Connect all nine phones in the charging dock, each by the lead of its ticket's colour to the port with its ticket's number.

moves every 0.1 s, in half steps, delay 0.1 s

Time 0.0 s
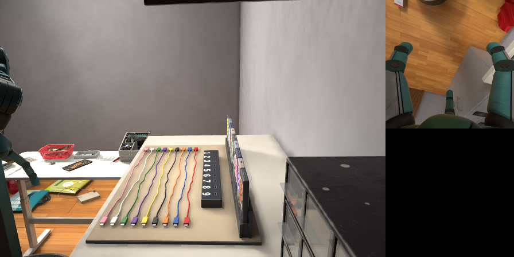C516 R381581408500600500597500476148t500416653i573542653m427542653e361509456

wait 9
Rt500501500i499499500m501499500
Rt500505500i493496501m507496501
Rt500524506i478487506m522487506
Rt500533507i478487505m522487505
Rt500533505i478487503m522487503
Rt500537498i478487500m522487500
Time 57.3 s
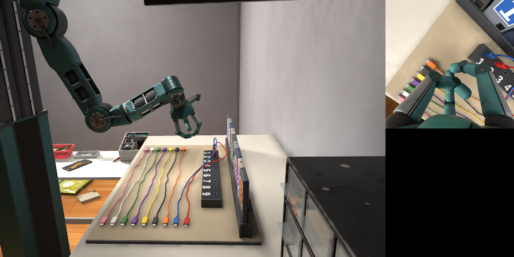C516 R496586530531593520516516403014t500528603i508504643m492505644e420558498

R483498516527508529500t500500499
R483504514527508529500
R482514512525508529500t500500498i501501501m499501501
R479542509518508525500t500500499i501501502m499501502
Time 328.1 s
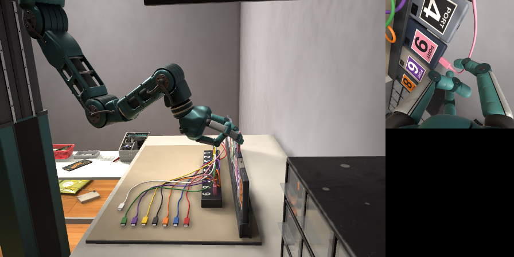C516 R526563437588547495547412497027t500530606i516509652m484509653e432547470

R421494503t500500501
R403496505498500500500
R411498505488492503500
R436498506477484505500
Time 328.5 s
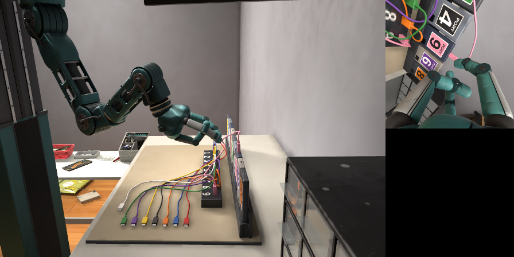C516 R510562438588547495547412498027t500530606i516509652m484509653e423553472

R459502507471478506500t500500499
R471506508469478509500
R477510507470478511500
R477510507468478511500t500500501
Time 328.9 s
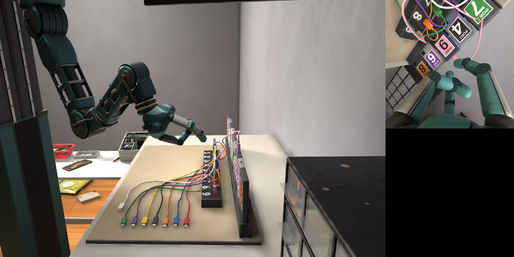C516 R502562440586551498550417523027t500530606i516509652m484509653e417556475

R475512505468478513500
R475514505470478515500
R476514501471480517500
R476516501471480517500t500500499
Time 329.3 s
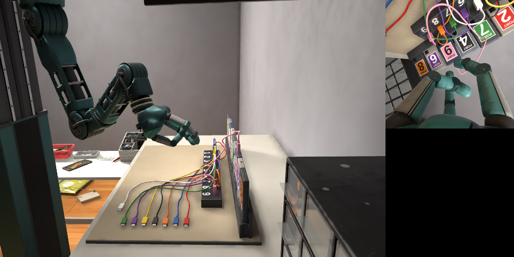C516 R497565441582558499552428545027t500530607i516509652m484509653e415558478

R474516502471480517500
R471518500471480518500
R469516499472482520500t500500501
R469516497474482522500
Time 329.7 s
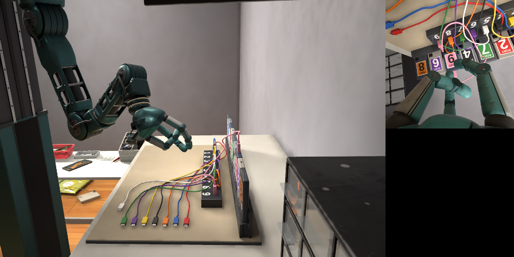C516 R491568441574567498552446566027t500530606i516509652m484509653e412559481

R467518497474482524500
R466518495474482524500
R464516494474484524500t500500499
R461516492475484526500
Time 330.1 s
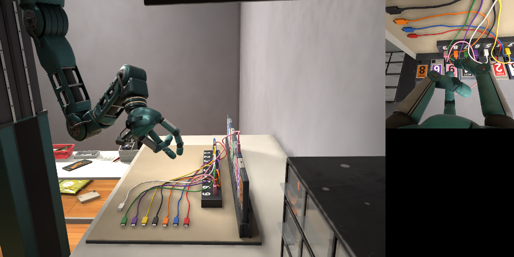C516 R483572440561579493549470582027t500530607i516509652m484509653e410561483

R461516492475484528500
R463516490475484528500t500500501
R461516490477486527500t500500501
R459514488477486527500
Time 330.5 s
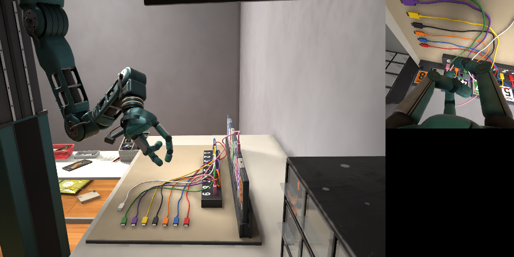C516 R475576438546588484542494590027t500530606i516509652m484509653e407562486

R457512489478488529500
R457512489478488531500t500500499
R457514489478488531500
R457514489478488531500
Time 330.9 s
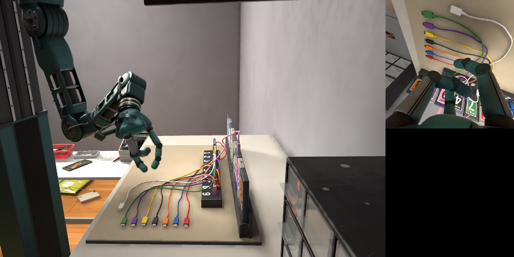C516 R465579436528592474533516593027t500530606i516509652m484509653e404563489

R457516489480488531500
R457518489481490533500t500500501
R457528489481490533500
R457538491480490531500
